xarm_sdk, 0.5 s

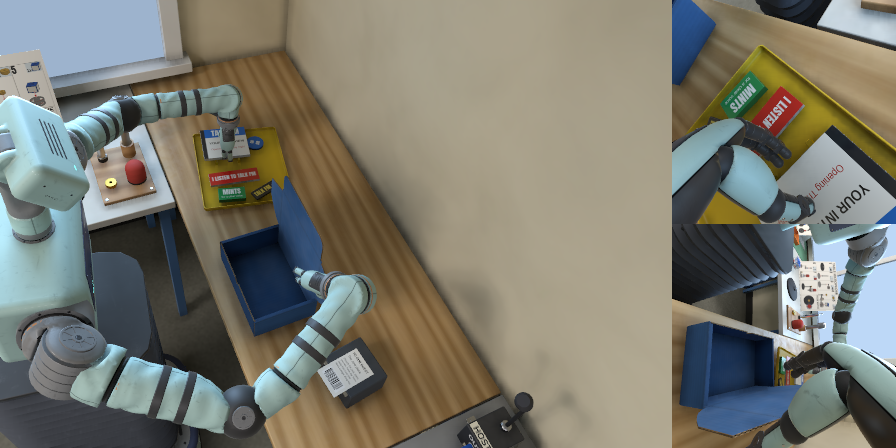R 543 -117 275, 34 32 -88, -70 72 0, 81, tips 13 -10 103, 18 89 104, 3 90 105. L 456 540 58, 2 50 -87, 5 86 50, 44, tips 12 -11 105, 17 -68 106, 3 -67 106. Base. Camera 258 -706 1376, 27 54 -80, 95 -30 12
right.set_servo_cartesian([542.6, -116.5, 274.7, -179.9, 27.9, -135.8])
right.set_gripper_position(850)
right.move_thumb(12.7, -10.5, 103.3)
right.move_index(17.8, 89.1, 104.2)
right.move_middle(3.4, 89.7, 105.3)
left.set_servo_cartesian([456.3, 540.1, 58.1, 150.0, -0.1, 177.0])
left.set_gripper_position(462)
left.move_thumb(12.3, -11.2, 104.7)
left.move_index(17.4, -67.7, 105.8)
left.move_middle(3.4, -67.3, 105.7)
base.move(0.0, 0.0, 0.0)

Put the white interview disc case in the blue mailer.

right.set_servo_cartesian([542.6, -116.5, 274.6, -179.9, 27.9, -135.8])
right.move_thumb(12.6, -10.3, 103.3)
right.move_index(17.8, 89.0, 104.3)
right.move_middle(3.4, 89.6, 105.3)
left.set_servo_cartesian([456.3, 541.9, 57.9, 152.9, -0.4, 177.0])
left.set_gripper_position(457)
left.move_thumb(12.5, -11.2, 104.7)
left.move_index(17.4, -67.8, 105.7)
left.move_middle(3.5, -67.4, 105.7)
base.move(0.0, 0.1, 0.0)
